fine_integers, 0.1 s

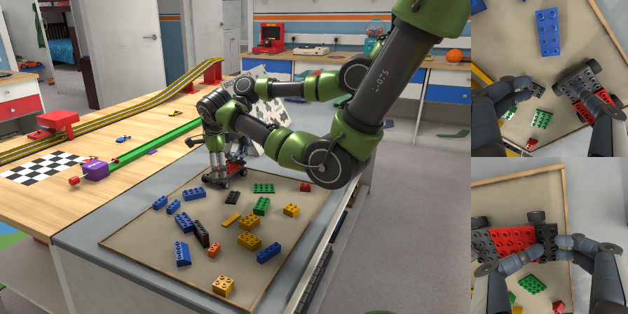R 660 33 45, 1 0 -100, 13 -99 0, 15, tips 0 -17 129, 12 15 131, -12 16 131. L 608 175 62, -5 4 -100, 79 -61 -6, 62, tips 0 45 146, 12 -33 135, -12 -33 135. Base. Camera -46 802 533, 62 -67 -41, -74 -67 -3
66007,3342,4532,-31309,-2040,-121,1489,0,-1651,12904,1151,1547,13127,-1151,1550,13056,60820,17540,6225,-27722,-13527,439,6153,0,4549,14581,1152,-3304,13467,-1151,-3324,13458,0,0,0

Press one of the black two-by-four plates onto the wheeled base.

65779,3472,5621,-31263,-2308,-205,2184,0,-2054,12909,1152,2004,13127,-1152,1961,13065,59241,19351,8761,-27665,-13648,407,5852,0,3899,14381,1151,-3438,13717,-1152,-3407,13708,-2,-14,-2
